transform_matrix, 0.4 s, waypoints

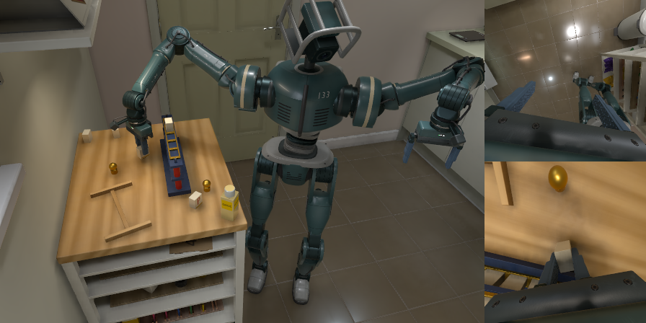R 229 -583 1038, 1 0 -100, -56 -83 0, 25. L 309 382 1209, 0 0 -100, 0 -100 0, 110. Base. Camera 1250 3 1845, -78 -15 -61, -20 98 2
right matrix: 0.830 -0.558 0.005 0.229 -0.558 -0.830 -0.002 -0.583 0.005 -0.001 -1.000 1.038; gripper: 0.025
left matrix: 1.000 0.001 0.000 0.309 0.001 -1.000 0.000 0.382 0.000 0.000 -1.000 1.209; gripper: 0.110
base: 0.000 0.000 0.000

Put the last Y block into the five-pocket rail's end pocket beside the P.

right matrix: 0.988 -0.157 0.006 0.193 -0.157 -0.988 -0.003 -0.560 0.006 0.002 -1.000 1.128; gripper: 0.000
left matrix: 1.000 0.001 0.001 0.309 0.001 -1.000 0.000 0.382 0.001 0.000 -1.000 1.209
